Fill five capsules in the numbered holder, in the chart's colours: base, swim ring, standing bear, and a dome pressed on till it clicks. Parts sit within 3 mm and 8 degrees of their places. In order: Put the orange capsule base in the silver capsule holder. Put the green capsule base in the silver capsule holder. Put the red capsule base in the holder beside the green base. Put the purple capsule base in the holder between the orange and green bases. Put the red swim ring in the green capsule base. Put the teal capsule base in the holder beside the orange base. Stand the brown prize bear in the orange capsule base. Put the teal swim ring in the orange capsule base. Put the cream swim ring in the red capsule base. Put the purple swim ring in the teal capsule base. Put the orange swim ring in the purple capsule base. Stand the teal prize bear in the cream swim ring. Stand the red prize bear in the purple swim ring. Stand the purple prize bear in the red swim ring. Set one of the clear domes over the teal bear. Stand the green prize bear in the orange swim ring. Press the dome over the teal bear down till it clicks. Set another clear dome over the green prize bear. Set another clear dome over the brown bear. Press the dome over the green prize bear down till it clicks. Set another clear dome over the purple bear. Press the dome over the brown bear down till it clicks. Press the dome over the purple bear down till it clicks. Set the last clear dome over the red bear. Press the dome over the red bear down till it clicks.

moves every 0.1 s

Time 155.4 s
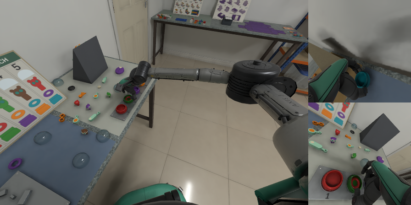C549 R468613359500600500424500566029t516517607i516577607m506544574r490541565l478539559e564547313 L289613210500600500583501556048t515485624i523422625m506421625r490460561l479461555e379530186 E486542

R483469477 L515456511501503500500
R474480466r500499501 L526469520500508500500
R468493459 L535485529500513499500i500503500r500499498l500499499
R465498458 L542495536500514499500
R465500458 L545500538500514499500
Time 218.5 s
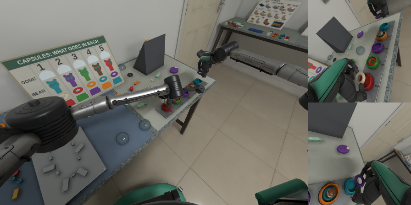C549 R571604399501600500493500600019t517523606i517570608m506544566r490542558l478541553e603543296 L520612347500600500507500400020t517478607i517430608m506455565r490459559l478459553e443558284 E486542

L499514499
L500511499
L500506499
hold
hold
Lt501498499i500503499
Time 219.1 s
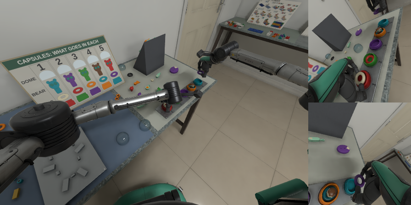C549 R571603399501600500493500600019t517523606i517570608m506544566r490542558l478541553e603543296 L520617347500600500507500400020t517478607i517430608m506455565r490459559l478459553e444560283 E486542

Lt500499500i500501500
Lt500501500i500499500
Lt499502500i500499500
Lt499503500i500498500
Lt499503500i500498500
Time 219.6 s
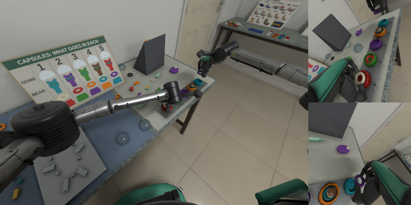C549 R571604399501600500493500600019t517523606i517570608m506544566r490542558l478541553e603543296 L520617347500600500507500400023t516480607i517428608m506455565r490459559l478459553e444560283 E486542

Lt499505500i499494499m500500501r500500501l500500501
Lt500503500m500501505r500501504l501502503
Lm500500506
Li500499500m500500506r500501504l501501503
L500498500m500500504r500499503
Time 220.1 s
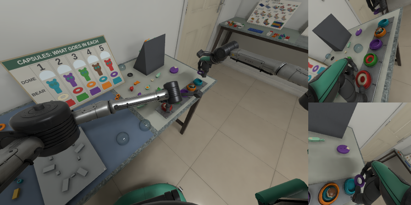C549 R571604399501600500493500600019t517523606i517570608m506544566r490542558l478541553e603543296 L520617347500600500507500400029t516484607i516423607m506456571r490460563l479461556e444560283 E486542

L500490500m500501503r500500502l500500502
L498479499r500500502l500500502
L487468496e483486504
L473465493500499500500l500500501e469484502
L457475489500498500500r500500501e456490497
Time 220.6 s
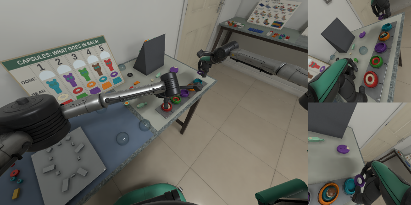C549 R571604399500600500493500600019t517523606i517570608m506544566r490542558l478541553e602543296 L515606345500600501508501400029t516484607i516423607m506457574r490460565l479461559e437555284 E486542

L447489486499498500500e449498490
L442498485499497500500e447501484
R500499500 L442500485e448499479
L442501484500498501500e450498475
L442501484499498501500e451497472
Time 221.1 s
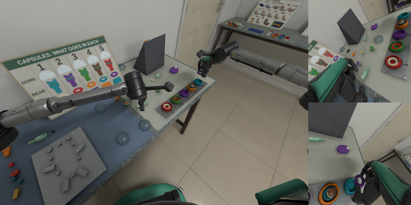C549 R571604399501600500493500600019t517523606i517570608m506544566r490542558l478541553e603543296 L487603338500600501512501401029t516484607i516423607m506457574r490460566l478461559e411554276 E486542

L442500484499497500500e454496469
L442500485499497500500e456495465
L442499485e459493462
L443500485500498501500e462491460
L443500485500497500500e466490457
